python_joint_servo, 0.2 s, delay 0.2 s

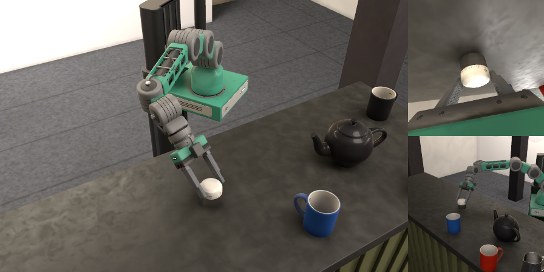R joints 78 48 7 47 -55 42 -15, 413 -619 1039, 65 -16 -74, 23 97 0, 68. Torso joints 513. Camera 809 -1348 1899, -39 68 -63, 87 49 -1
arm.servo_j([1.368, 0.838, 0.115, 0.825, -0.954, 0.733, -0.256])
arm.gripper.move(0.068)
torso.move(0.513)

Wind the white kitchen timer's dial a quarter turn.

arm.servo_j([1.365, 0.838, 0.123, 0.830, -0.942, 0.726, -0.268])
arm.gripper.move(0.056)
